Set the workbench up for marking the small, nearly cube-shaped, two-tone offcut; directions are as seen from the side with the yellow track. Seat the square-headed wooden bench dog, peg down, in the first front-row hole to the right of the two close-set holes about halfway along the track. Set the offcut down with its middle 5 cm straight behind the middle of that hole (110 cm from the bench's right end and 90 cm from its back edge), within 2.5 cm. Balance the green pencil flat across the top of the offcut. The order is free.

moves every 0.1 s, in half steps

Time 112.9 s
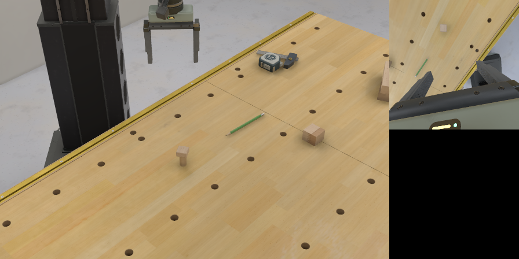C539 R485699572500600500400500498110e469632591

R500500500500500500460
R501500494499492495460
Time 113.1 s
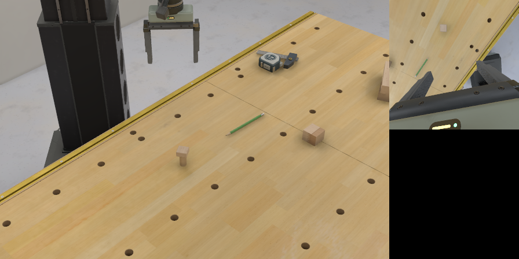C539 R485699571501600500400501497110e469632591

R504498481495480488460
R503496467492464482500
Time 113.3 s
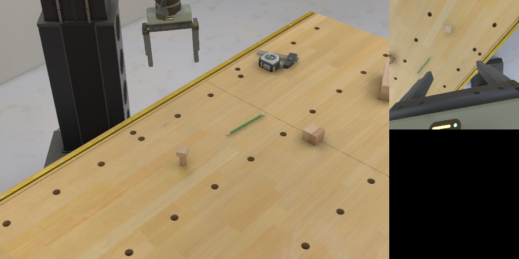C539 R486699569507600498401506486102e466632590

R506492455487452474500
R507488448482444471475
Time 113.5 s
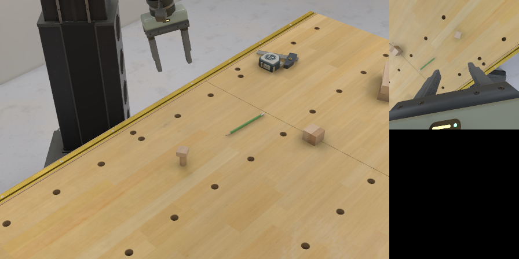C539 R486698563518598495407516466064e461632587

R507482448478442471500
R507476448473442471500
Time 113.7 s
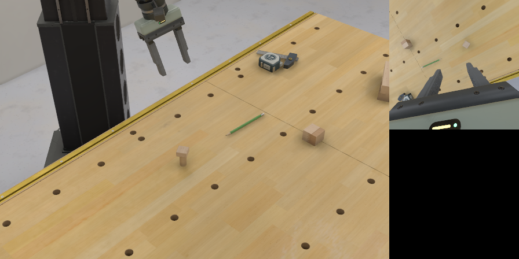C539 R487696558530595492419521445062e455632584

R505470447468442472500
R505464447463444472500
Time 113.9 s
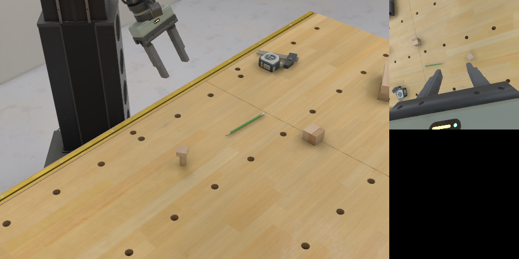C539 R488693552543590488436521426062e448632582

R504460449462446473500
R503460455462452478500
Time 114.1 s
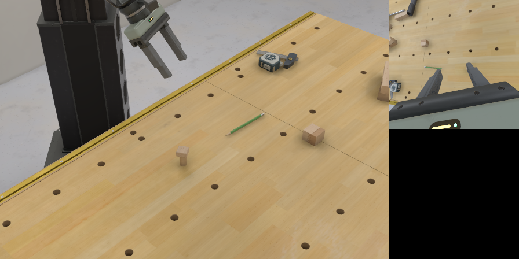C539 R488688546554583486454515412062e442632579

R501462462465460480500
R501468470472472484500
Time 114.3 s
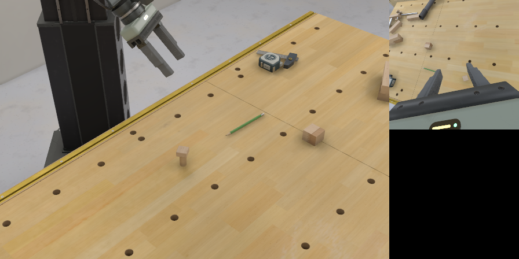C539 R488684542561577484468506406062e437632576

R502476480480482491500
R502486489487490495500
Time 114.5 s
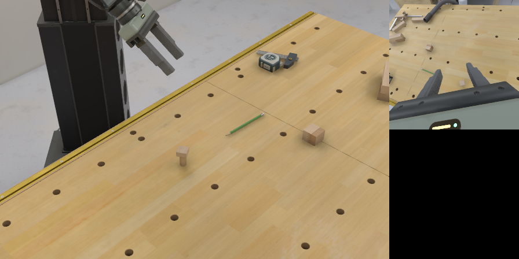C539 R488682540565574482473501404062e435632575

hold
hold
hold
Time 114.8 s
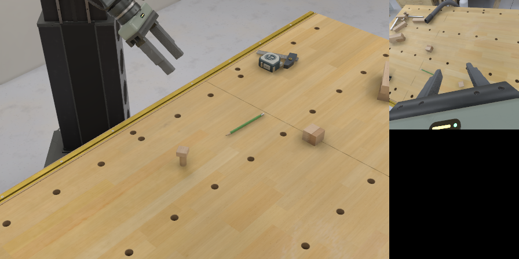C539 R488682540565574482474500404062e435632575

R500502500
R500510500e499510497
R500520500e498520499
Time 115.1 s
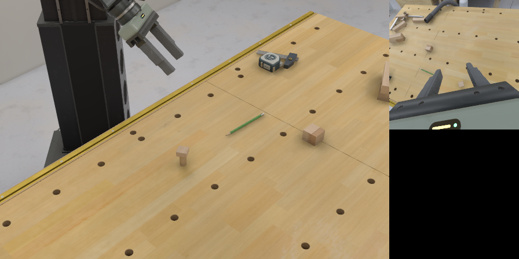C539 R488683540565574482474500404062e435633575

R500528500e498530499
R500536500e501536498
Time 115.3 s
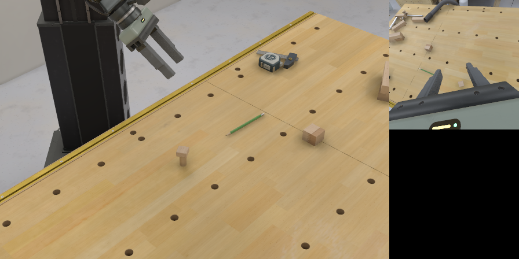C539 R488686540565574482474500404062e435636575

R500544500e502540497
R500552500e505544496
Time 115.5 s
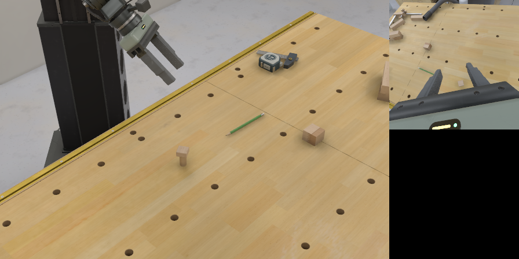C539 R488690540565574482474500404062e435641575

R500556500e507542495
R500552500e504542498
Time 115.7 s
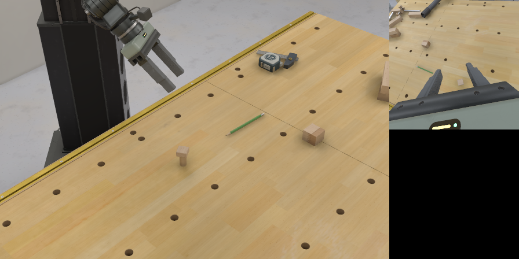C539 R488696540564575482474500404062e435646575

R500550500e501542498
R499548502e501542498
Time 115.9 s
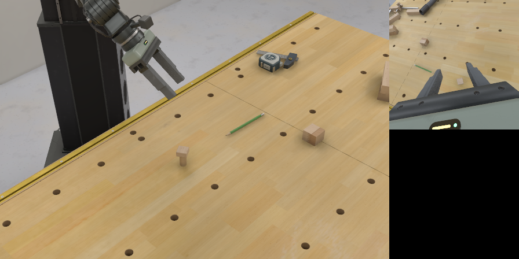C539 R488701540564575482474500404062e435651575

R499550502e501542498
R500550500e502542497
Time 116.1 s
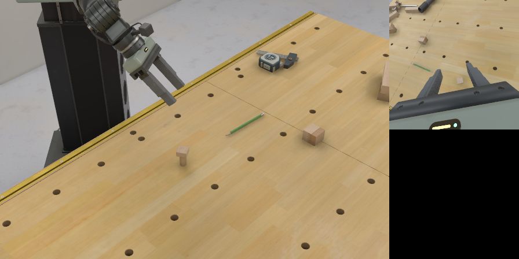C539 R488706540564575482474500404062e435656575

R500550500e502542497
R500548500e501542498
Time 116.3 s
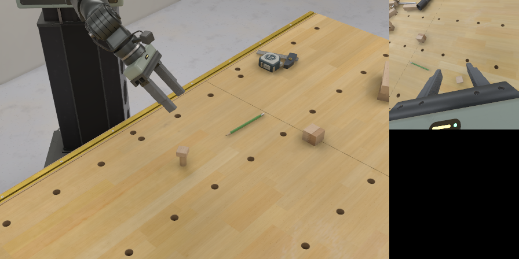C539 R488711540564575482474500404062e435661575

R500548500e501542498
R500548500e501542498
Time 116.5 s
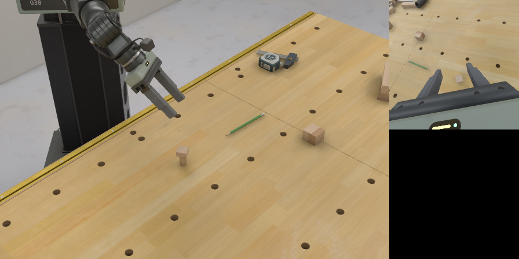C539 R488716540564575482474500404062e435666575

R500550500e502542497
R500550500e502542497
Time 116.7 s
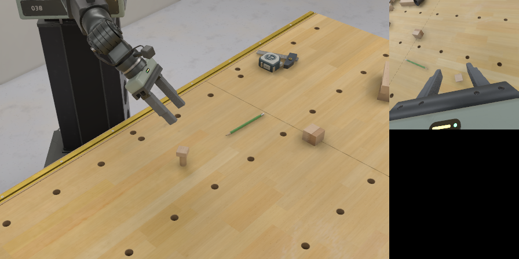C539 R488721540564575482474500404062e435671575

R500550500e502542497
R500550500e501542498
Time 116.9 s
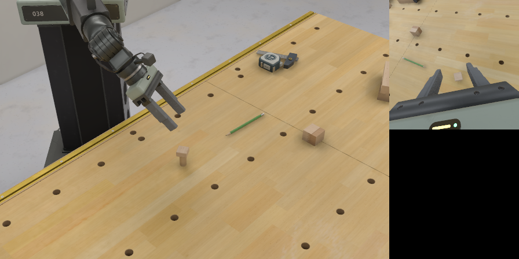C539 R488726540564575482474500404062e435676575

R500548500e499542497
R500548500e499542497
